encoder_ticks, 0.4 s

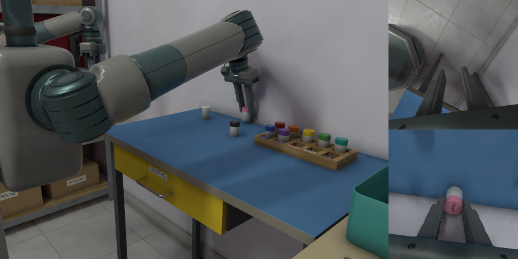R joints 108 5 -115 60 103 -69 52, 812 -18 836, 31 -1 -95, -1 100 -1, 32. L joints 119 77 -94 123 109 -106 -2, 422 432 906, 0 0 -100, 77 64 0, 30. Torso joints 486. Base. Camera -170 -836 1155, 63 72 -30, 75 -66 1
3281,2108,744,2728,3216,1262,2638,32,3403,2925,978,3448,3289,838,2028,30,486,0,0,2048

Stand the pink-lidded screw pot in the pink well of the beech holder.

3334,2118,758,2718,3255,1214,2606,29,3404,2924,979,3447,3290,837,2029,30,486,0,0,2048
